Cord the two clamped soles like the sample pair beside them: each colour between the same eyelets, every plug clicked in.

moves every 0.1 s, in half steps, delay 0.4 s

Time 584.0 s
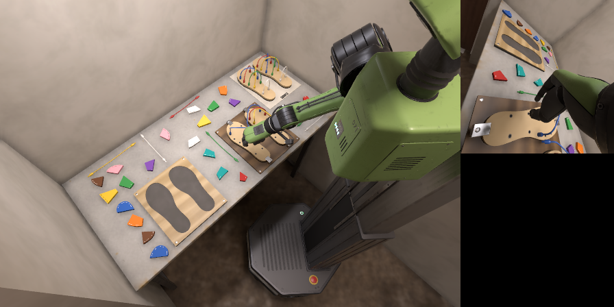C560 R530755406492597522402497480010t515529624i516565625m507544574r490541566e624678414

B500500427
B500500426
B500500429
B500500436
B500500446
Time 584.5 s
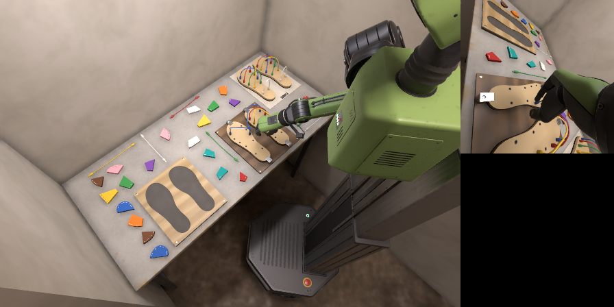C560 R547755420497597523400497502010t515529624i516565625m507544574r490541566e641678406

B500500457
B500500471
R496500498 B500500486
hold
hold
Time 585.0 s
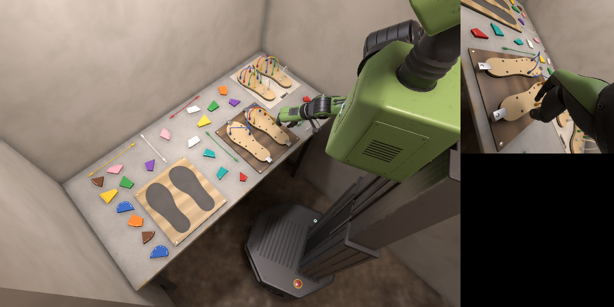C560 R569755429503597523403496525010t515529624i516565625m507544574r490541566e656678395

hold
hold
R481502498503498495500
R459506499506496487500
R431510506506494477500
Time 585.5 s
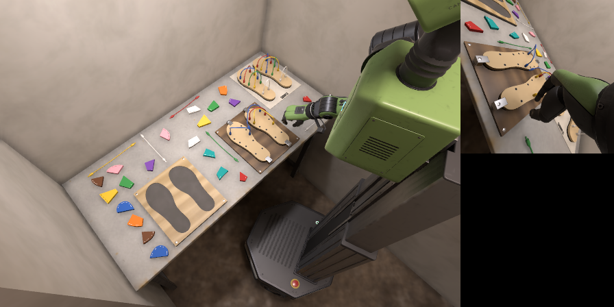C560 R572755430504597523404497529010t515529624i516565625m507544574r490541566e657678393

R412512514505490469500
R398510521502486468500
R397506523497482468500
R396502520493480468500
R398500515491480472500
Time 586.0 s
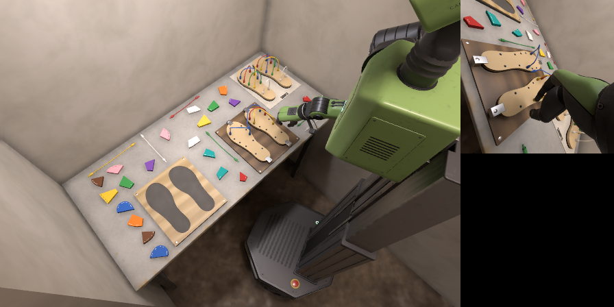C560 R562757431514595528404507526010t515529624i516565625m507544574r490541566e640690388

R406502503489480477500
R422506493489480482500
R446508488490486489500
R467508489494492495500
R486508491496496498500
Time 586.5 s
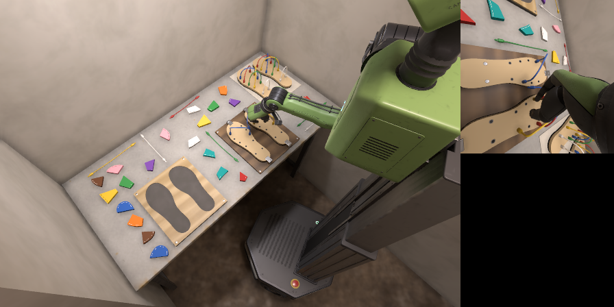C560 R536758436535589528407535508010t515529624i516565625m507544574r490541566e603699392

R494506495
hold
R498500499500500500500
hold
hold
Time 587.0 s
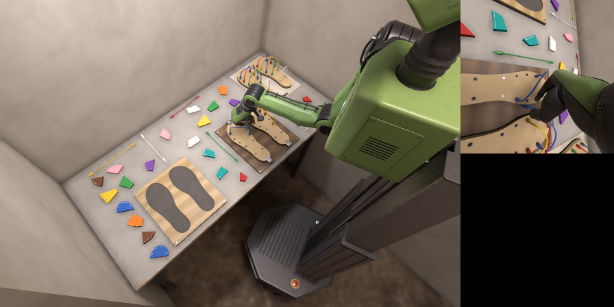C560 R525760434540588525409542497010t515529624i516565625m507544574r490541566e591698393

R499510506499500497500t500502500i500499500
R499522511500502496500t500506499i500495499m500500499r500500499
R500528513500502496500t500501500i499500500m499500500r500499500
R506528511t500505499i500496499m500500499r500500499
R507520510501500498500t500499500i500501500m500500501r500500501
R506512505t501504499i501496499m500500499r500500499
